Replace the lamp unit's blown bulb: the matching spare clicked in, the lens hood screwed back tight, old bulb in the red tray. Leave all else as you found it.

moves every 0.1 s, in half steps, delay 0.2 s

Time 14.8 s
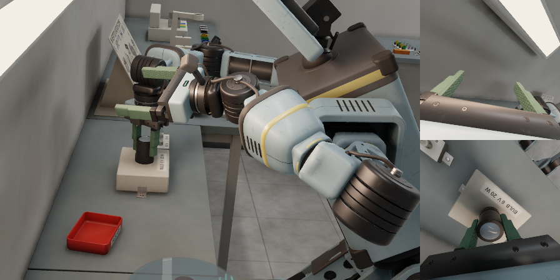C522 R468654597501600500582500443046e504608665 L468584512407513534528464589110e566593434

hold
hold
R500500500500500500500
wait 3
R501500498500500500510
R501500498500500500508
hold
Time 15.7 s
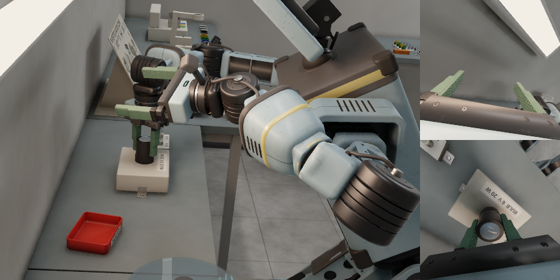C522 R468654597500600500583500444046e504608665 L468584512407513534528464589110e566593434

hold
R499500502500504500500
R499498502500538500500
R498496499499578502500
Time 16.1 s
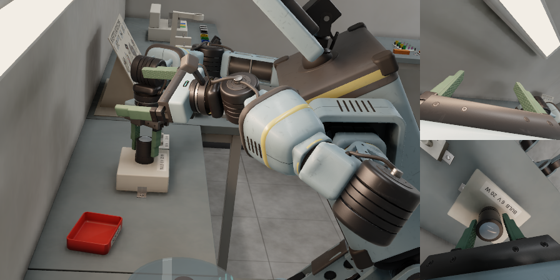C522 R468654597500600500583500444054e504608665 L468584512407513534528464589110e566593434

R498496499500600500500
R500498500500608500500
R500500500500612500500
R500500500500610500500
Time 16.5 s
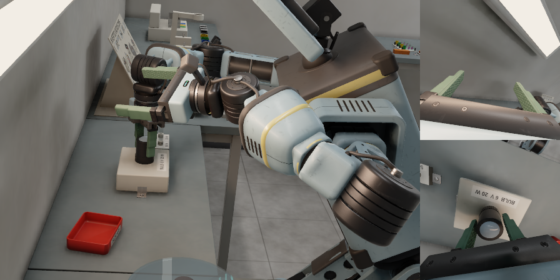C522 R468654597500600500547500412054e504608665 L468584512407513534528464589110e566593434

R500500500500610500500
R500500500500610500500
R500500500500610500500
R500500500500610500500
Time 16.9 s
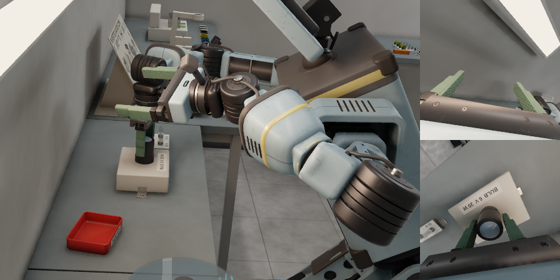C522 R468654597500600500465500406054e504608665 L468584512407513534528464589110e566593434

R500502500500610500500e500496500
R500502500500610500500
R500500500499610502500
R500500500499612502500
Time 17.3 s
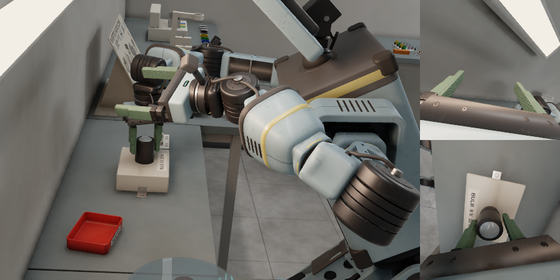C522 R468654597500600500407500463054e504608664 L468584512407512534528464589110e566593434

R500500500500610500500
R500500500500610500500
R501500498500610500500
R500500500500610500500
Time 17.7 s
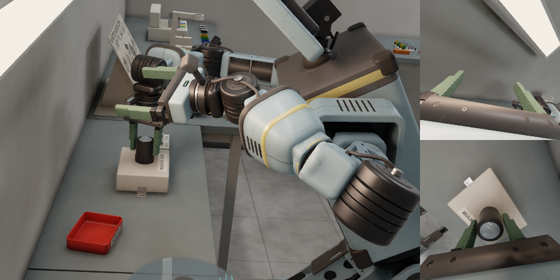C522 R468654597500600500410500544054e504609665 L468584512407513534528464589110e566593434

R500502500500610500500
R500502500500612500500
R500500500500610500500e500496500
R500500500500610500500
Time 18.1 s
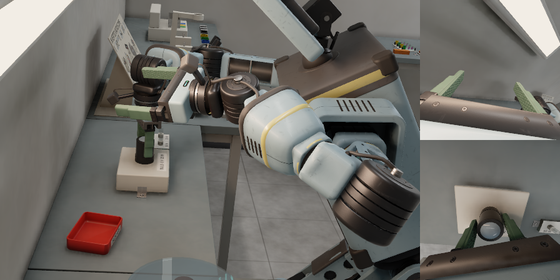C522 R468654597500600500472500596054e504610664 L468584512407513534528464589110e566593434

R500500500499610502500
R500502500500610500500
R500500500500610500500
R500500500500610500500
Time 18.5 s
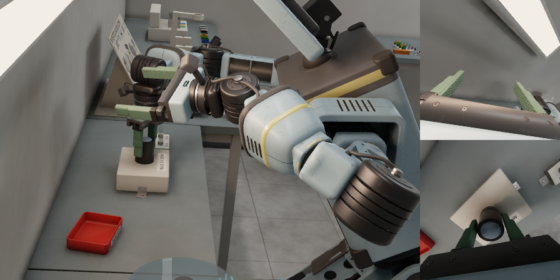C522 R468654597500600500552500585054e504610664 L468584512407512534528464589110e566593434

R500500500500610500500
R500500500500610500500
R500500500500578500500
R500500500500532500500
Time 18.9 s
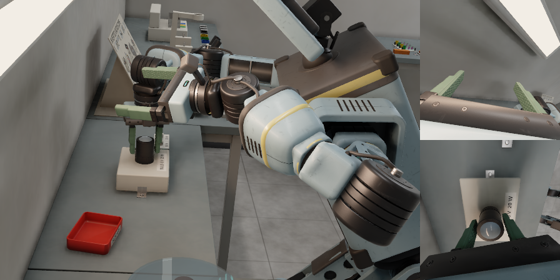C522 R468654597500600500598500518054e504611664 L468584512407513534528464589110e566593434

hold
R500500500500500500474
hold
hold
